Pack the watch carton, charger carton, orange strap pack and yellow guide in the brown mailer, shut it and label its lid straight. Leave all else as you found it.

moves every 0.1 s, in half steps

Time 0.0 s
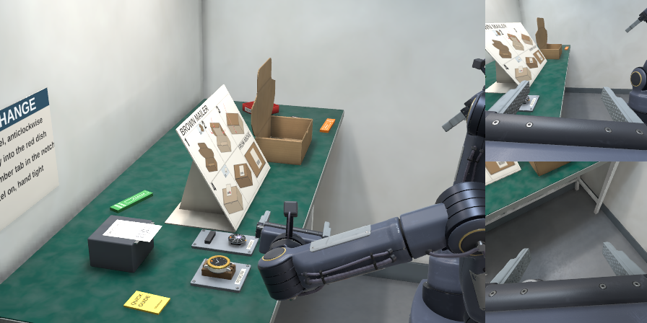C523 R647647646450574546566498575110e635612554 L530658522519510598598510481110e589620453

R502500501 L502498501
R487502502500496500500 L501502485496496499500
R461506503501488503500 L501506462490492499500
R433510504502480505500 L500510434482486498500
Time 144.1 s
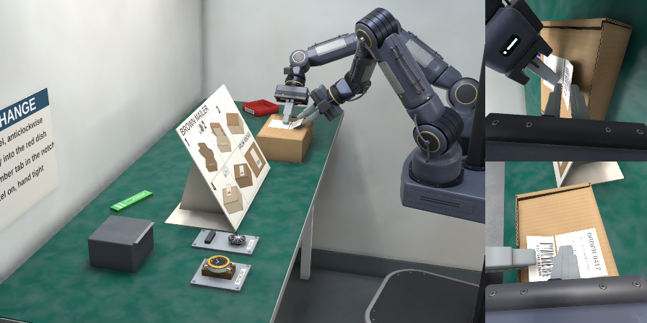C523 R538680736477575438406500535000e626610776 L551676734426564519562577484013e593587665

L518490496
L521490495
L522492493
L522494493
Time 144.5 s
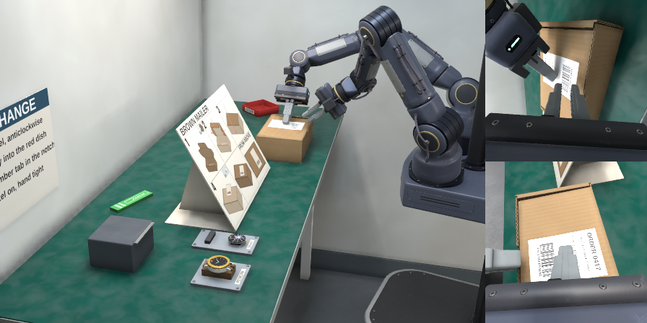C523 R538680736477575438406500535000e626610776 L555675733426564519562577484013e595585664

L515496495
hold
hold
L510502484502500507500
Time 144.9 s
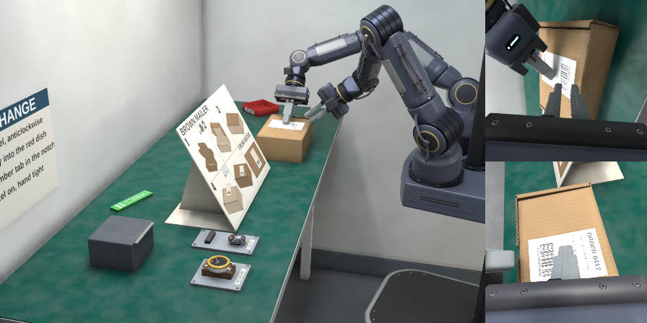C523 R538680736477575438406500535000e626610776 L556674733425564519562577484013e596585663

L517508466505500515500
L520516450506500524500
R504504499 L518522443507500528500
R511496498 L507534451508500531500
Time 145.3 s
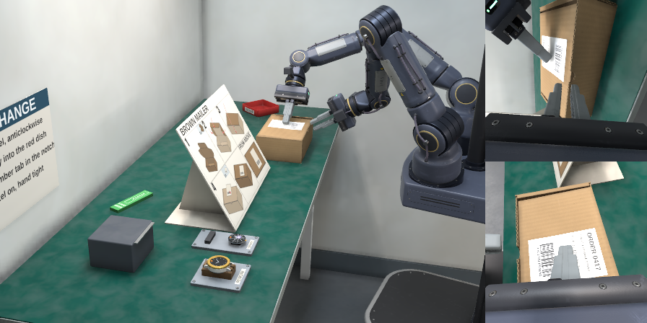C523 R538680736477575438406500535000e626610776 L560678722416549522547587488013e596585665

R524486494 L495544462508500531500
R538486488 L488542474507500528500
R550494486 L487534483507500522500
R542502490 L486524491504500512500
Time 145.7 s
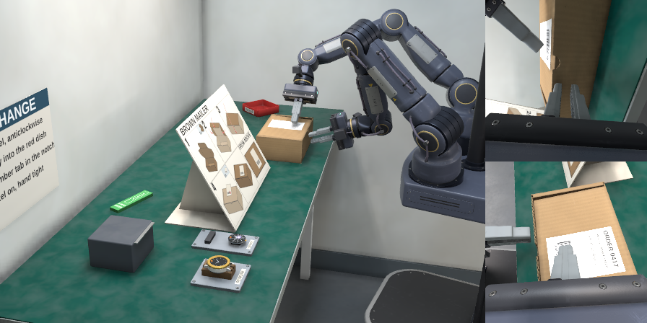C523 R546678734477575438406500535000e631604777 L557687717408532524531595492013e586597679

R524508494 L486512497
R512512496 L490504499499500502500
R505512498
R503508499
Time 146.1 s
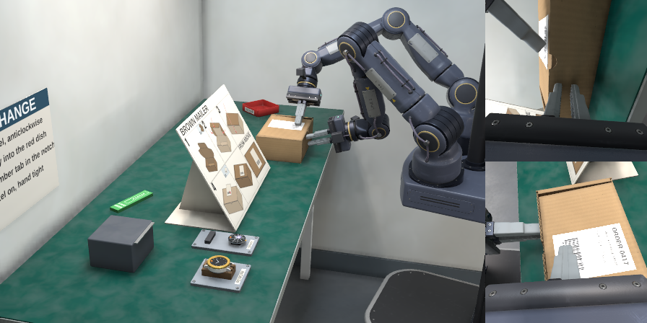C523 R548680734477575438406500535000e633603778 L555688717408531524530595492013e584599681

hold
hold
R508506496
R514506497
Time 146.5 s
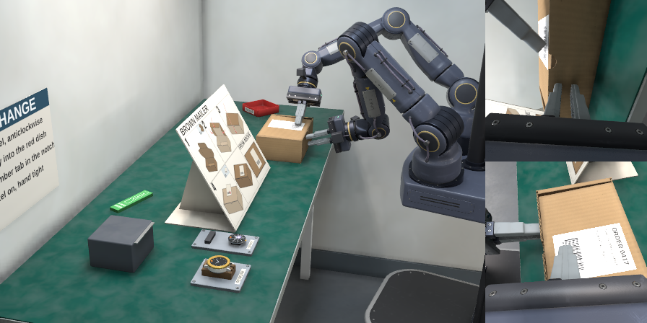C523 R549680733476575438406499535000e633603778 L555688717408531524530595492013e584599681

R519506494
R519506494
hold
hold
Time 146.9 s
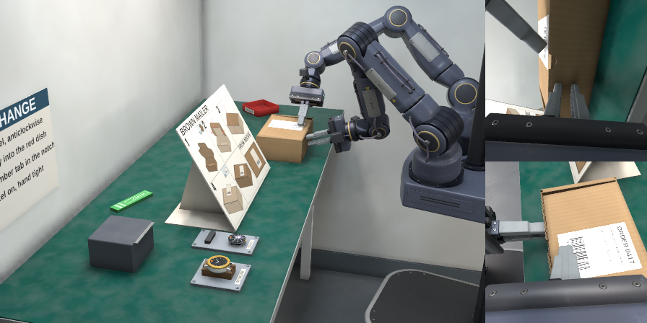C523 R551680733476575438406499535000e635602778 L555688717408531524530595492013e584599681

hold
R503498497501506498500
R497490497501512498500
R466484505501516498500
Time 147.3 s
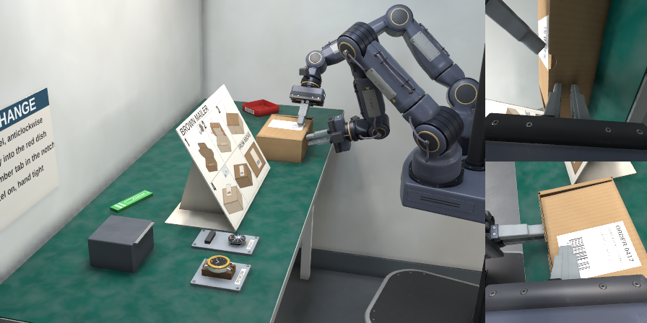C523 R550679733473575440409500540000e635600778 L555688717408531524530595492013e584599681

R434484517500516500500
R415490523500516500500
R415496523500514500500
R429502519500510500500
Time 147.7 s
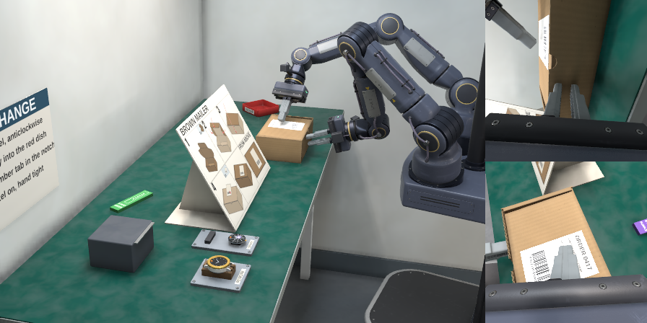C523 R532678737468576443413501550000e627607773 L555688717408531524530595492013e584599681

R450508514
R472510507
R490512503
R511508498
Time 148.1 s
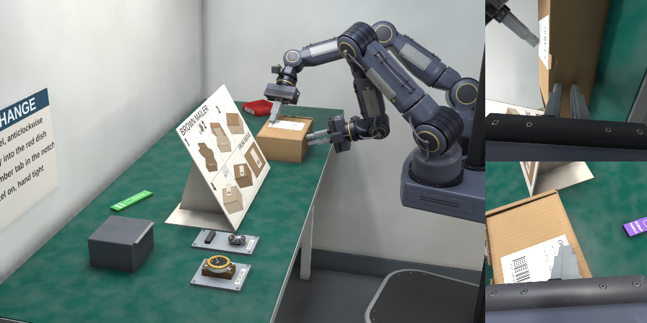C523 R527679738467575443414500551000e622613772 L555688717408531524530595492013e584599681

R530506494
R557506484e535464521
R578508477
R592508474
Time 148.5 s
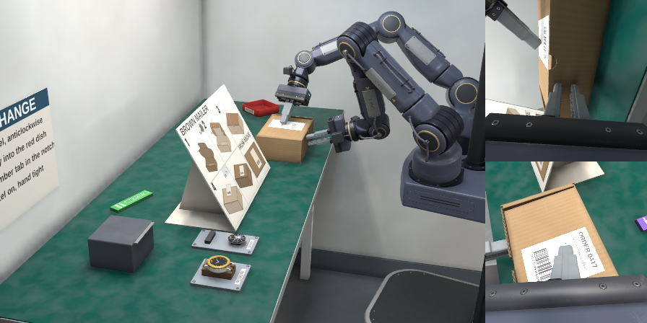C523 R538680736466575444414500551000e629606775 L555688717408531524530595492013e584599681

R587508476
R573508479
R550504484
R521496488
